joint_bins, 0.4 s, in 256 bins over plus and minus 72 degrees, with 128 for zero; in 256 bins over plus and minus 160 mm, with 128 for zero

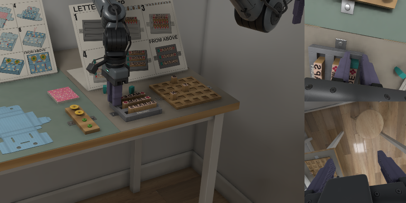R joints 44 -14 -15 63 1 -109 19, 617 -31 316, 0 0 -100, 0 -100 0, 94. L joints 16 63 -91 116 -25 -50 110, 120 269 33, 0 0 -100, 0 100 0, 24. Torso joints 772. Base. Camera -544 -1035 794, 47 75 -46, 86 -50 5

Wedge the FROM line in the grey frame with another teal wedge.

128 128 128 128 128 128 128 255 129 131 130 134 123 126 131 65 128 128 128 128
